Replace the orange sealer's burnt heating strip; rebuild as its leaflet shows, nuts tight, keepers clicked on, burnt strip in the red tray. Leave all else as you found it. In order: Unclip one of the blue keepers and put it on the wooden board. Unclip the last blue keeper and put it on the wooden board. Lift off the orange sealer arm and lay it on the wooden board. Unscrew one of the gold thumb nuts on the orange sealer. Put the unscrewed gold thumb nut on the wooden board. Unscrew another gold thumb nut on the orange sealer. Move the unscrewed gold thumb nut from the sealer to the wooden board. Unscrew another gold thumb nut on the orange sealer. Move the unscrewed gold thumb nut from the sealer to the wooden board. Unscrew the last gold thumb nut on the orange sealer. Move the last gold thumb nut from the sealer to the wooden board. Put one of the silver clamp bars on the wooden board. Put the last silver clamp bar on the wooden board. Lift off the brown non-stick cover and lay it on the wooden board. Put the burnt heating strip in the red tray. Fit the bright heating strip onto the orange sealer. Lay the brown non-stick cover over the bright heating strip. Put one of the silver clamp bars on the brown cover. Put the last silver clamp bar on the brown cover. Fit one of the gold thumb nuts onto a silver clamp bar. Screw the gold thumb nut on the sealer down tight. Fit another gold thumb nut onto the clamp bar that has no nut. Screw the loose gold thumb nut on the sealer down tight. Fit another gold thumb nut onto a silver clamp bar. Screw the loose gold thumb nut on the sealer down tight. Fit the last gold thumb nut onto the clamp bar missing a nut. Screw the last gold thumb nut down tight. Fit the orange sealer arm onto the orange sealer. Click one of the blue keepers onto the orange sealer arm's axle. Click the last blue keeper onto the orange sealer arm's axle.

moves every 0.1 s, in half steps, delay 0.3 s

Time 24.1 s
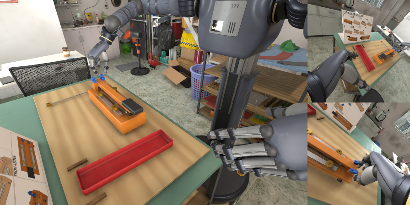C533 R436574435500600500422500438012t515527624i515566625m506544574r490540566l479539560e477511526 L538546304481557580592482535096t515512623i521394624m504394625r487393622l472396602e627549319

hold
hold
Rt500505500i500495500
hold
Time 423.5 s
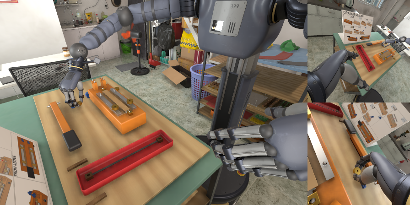C533 R413596405500600500470500405019t515529624i524563625m507563625r490541557l478542551e462519489 L538546304481557580592482535096t515512623i521394624m504394625r487393622l472396602e627548319

hold
R503494501500494500500t500514496e500494500
R507484501500486500500e498494501
R514466501500468500500e501496506
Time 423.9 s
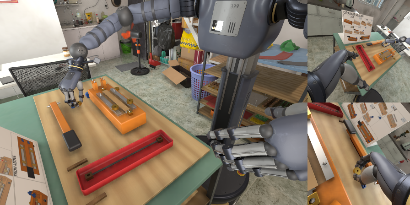C533 R413596405500600500470500405018t515529624i524563625m506563625r490543556l478542551e462520489 L538546304481557580592482535096t515512623i521394624m504394625r487393622l472396602e627548319

R524448503500448500500e499496503
R530438504500432500500e498494492
R537438505500420500500e494494476
R546454505499414498500e493492463
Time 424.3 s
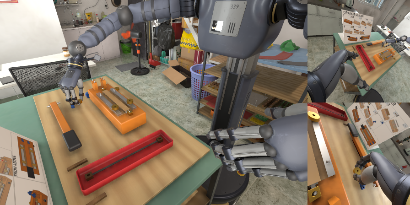C533 R416591405500600500488500401018t515529624i524563625m506563625r490543556l478542551e461518489 L538546304481557580592482535096t515512623i521394624m504394625r487393622l472396602e627548318

R550472505501414497500
R546486505502414499500
R541498505502412499500
R539502504502414499500
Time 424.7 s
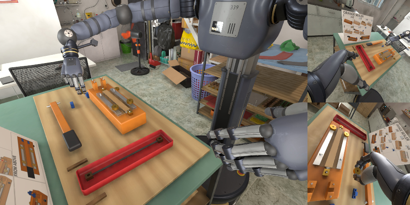C533 R424579406500600499547500412018t515529624i524563625m506563625r490543556l478542551e460517483 L538546304481557580592482535096t515512623i521394624m504394625r487393622l472396602e627548318

R539504504502416499500e504500436
R536510503502424499500e506500444
R531516503502438499500e505502459
R522518504502460499500e505506475
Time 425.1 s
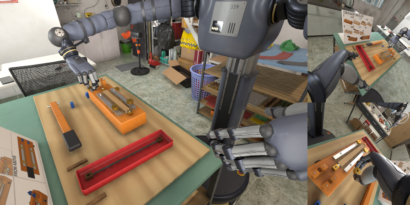C533 R433578407500600499591500459018t515529624i524563625m506563625r490543556l478542551e461518470 L538546304481557580592482535096t515512623i521394624m504394625r487393622l472396602e627548318

R510510501502480499500t500513496m500491496e504504486
R505506502500492500500e500500496
R503502501500498500500
R500498500
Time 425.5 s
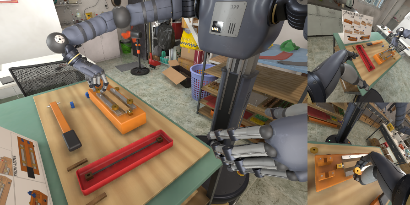C533 R439581408500600500600500497018t515529624i524563625m506563625r490543556l478542551e461519464 L538546304481557580592482535096t515512623i521394624m504394625r487393622l472396602e627548318

hold
hold
hold
hold
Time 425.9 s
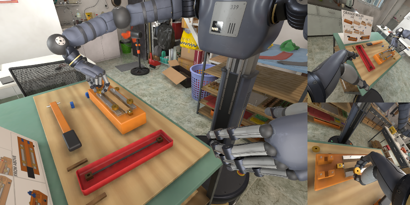C533 R439582408500600500600500499018t515529624i524562625m506563625r490543556l478542551e461519463 L538546304481557580592482535096t515512623i521394624m504394625r487393622l472396602e627549318

R500502500
hold
R500506500
R501508502
R501510502
R500508500
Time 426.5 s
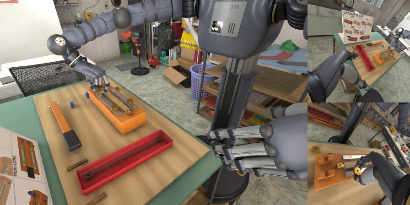C533 R439582408500600500600500499018t515529624i524562625m506563625r490543556l478542551e461519463 L538546304481557580592482535096t515512623i521394624m504394625r487393622l472396602e627549318

R500506500
R500504500
hold
hold
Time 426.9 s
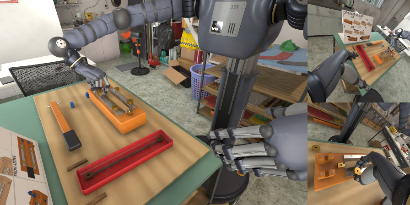C533 R439585408500600500600500499018t515529624i524562625m506563625r490543556l478542551e462520463 L538546304481557580592482535096t515512623i521394624m504394625r487393622l472396602e627549318

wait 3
R500502500501516502500
R500502500501536502500
R498502501500564500500
R498502501500592500500e495498596
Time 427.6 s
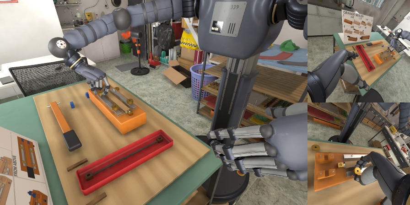C533 R440585408500600500600500498018t515529624i524562625m506562625r490543556l478542551e461520464 L538546304481557580592482535096t515512623i521394624m504394625r487393622l472396602e627549318

R498502501498604501500
R499502503498604501500
R499502503498604501500e513480600
R498502501498600501500
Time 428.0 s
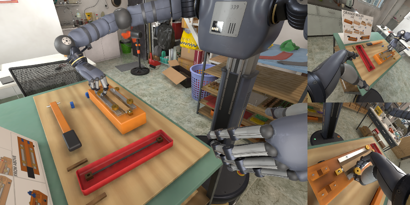C533 R439585408499600501584501445018t515529624i524562625m506563625r490543556l478542551e461520483 L538546304481557580592482535096t515512623i521394624m504394625r487393622l472396602e627549318

R498502501498586501500e512470555
R499502503497572499500
R499502503500564500500
R499502503500560500500e502476512
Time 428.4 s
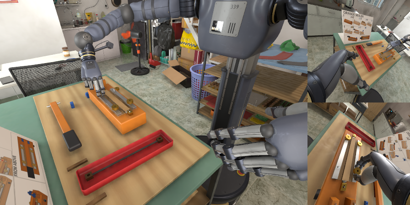C533 R440585408499600501523501403018t515529624i524562625m506563625r490543556l478542551e464515500 L538546304481557580592482535096t515512623i521394624m504394625r487393622l472396602e627548319

R499502503500558500500
R499502503500556500500e499486503
R499502503500558500500
R501502502500566500500
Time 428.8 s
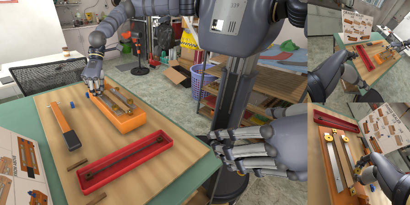C533 R440585408500600501475500403018t515529624i524562625m506563625r490543556l478542551e464510504 L538546304481557580592482535096t515512623i521394624m504394625r487393622l472396602e627548319

R501502502500576500500
R499502503500584500500
R498502501503594501500e485516438
R500502500503602501500
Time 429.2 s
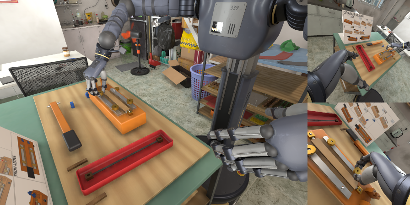C533 R440585408500600500434500425018t515529624i524562625m506563625r490543556l478542551e464511502 L538546304481557580592482535096t515512623i521394624m504394625r487393622l472396602e627549318

R500502500500604500500e486516412
R499500503500604500500
R501500502502606499500e497520406
R501502502502606499500
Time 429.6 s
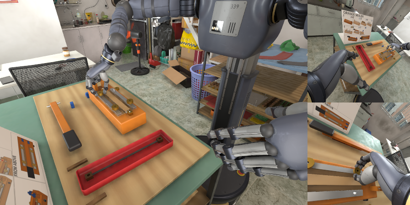C533 R439585408500600500401500488018t515529624i524562625m506563625r490543556l478542551e461515487 L538546304481557580592482535096t515512623i521394624m504394625r487393622l472396602e627548319

R501502502502604499500e507518417
R501502502502604499500e508494423
R501502502500604500500e508474423
R501500502500590500500e509468441
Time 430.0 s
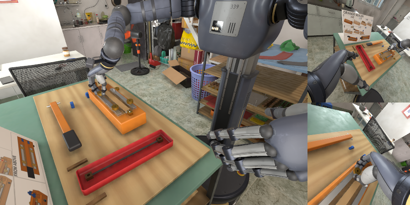C533 R439585408500600500423500564018t515529624i524562625m506563625r490543556l478542551e461520468 L538546304481557580592482535096t515512623i521394624m504394625r487393622l472396602e627548318

R501500502500550500500
hold
R501500502500502500500
hold
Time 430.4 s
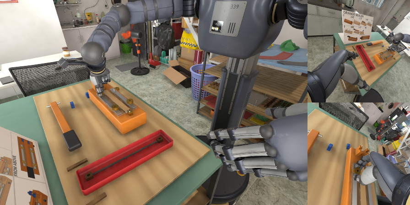C533 R439585408500600500482500598018t515529624i524562625m506563625r490543556l478542551e463515456 L538546304481557580592482535096t515512623i521394624m504394625r487393622l472396602e627548319

hold
R500500500500494500500t501509498i499497499m500494498e499490498
R500500500500484500500t500502500i500499500m500498500e498478501
R500500500500452500500t500499500i500501500m500501500e494470519
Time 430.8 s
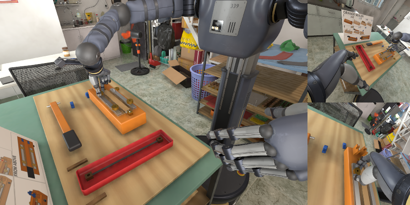C533 R439585408500600500485499599018t515529624i524562625m506563625r490543556l478542551e463515455 L538546304481557580592482535096t515512623i521394624m504394625r487393622l472396602e627548319

R500500500499416498500t499498500i500502500m500502500
R500500500500398500500t499497500i500503500m500504500e487470555
R501500502500396500500
R501500502500398500500t500499500
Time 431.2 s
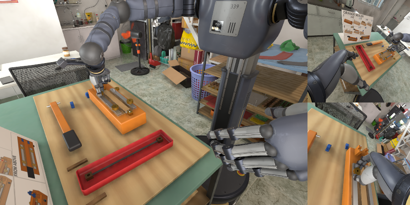C533 R439585408500600500460500591021t516527624i524563625m506564625r490543556l478542551e461509459 L538546304481557580592482535096t515512623i521394624m504394625r487393622l472396602e627549318

R500500500500398500500i500502500m500501500r500499502l500499501
R499498498500398500500i500503500m500501500r500497503l501498505
R500498500499398498500m500501500r500499505l500499503e506486590
R499500503499396498500r500499503l501498503e511484587
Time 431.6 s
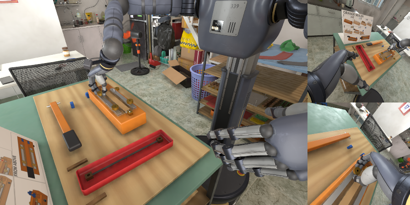C533 R439585408500600501406500535026t515525624i524566625m506567625r490543556l478542551e460505475 L538546304481557580592482535096t515512623i521394624m504394625r487393622l472396602e627548319

R499500503498398501500r500500502l501498503
R498498501497408499500r500500502e514490563
R498498501499420498500r500500502l500500502
R497498499499430498500r500500502l500500502e507472517
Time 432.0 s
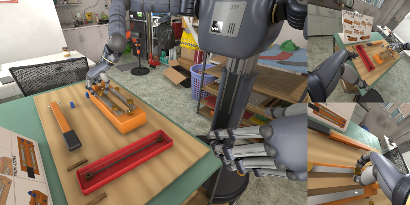C533 R440585408500600501410500457028t515525624i524569625m506568625r490541561l479539555e462502493 L538546304481557580592482535096t515512623i521394624m504394625r487393622l472396602e627549318

R497500499499444498500r500500502
R496498497498454501500r500500502l500500501
R496498500498460501500r500500502l500501501
R496498502500460500500e499518507
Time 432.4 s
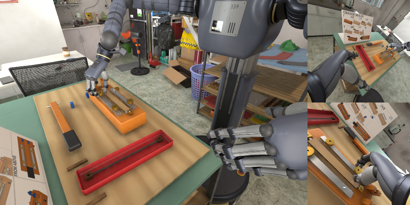C533 R440585408500600501449501414029t515525624i524569625m506568625r490541563l479538558e463497498 L538546304481557580592482535096t515512623i521394624m504394625r487393622l472396602e627549318

R498500501500456500500e499548514
R501502502500450500500r500499501e499562514
R500500500500444500500e499564507 Le500498500
R500500500500444500500e499558494
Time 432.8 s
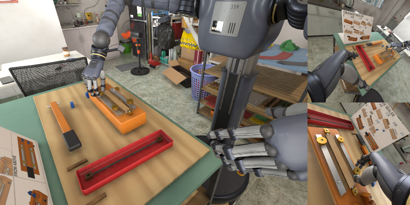C533 R439585408500600501479501402028t515525624i524569625m506568625r490541565l478539560e463500499 L538546304481557580592482535096t515512623i521394624m504394625r487393622l472396602e627549318

R500500500500432500500e496560475
R500500500500410500500
R500502500500398500500
R501500497500396500500
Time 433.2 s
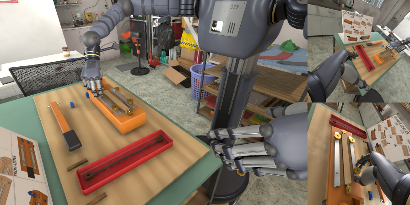C533 R439585408500600501521501402028t515525624i524569625m506568625r490540566l479539560e463514497 L538546304481557580592482535096t515512623i521394624m504394625r487393622l472396602e627548318

R501498497500396500500e493508390
R500498500503396501500
R500498500503414501500e504492402
R499500498503442501500
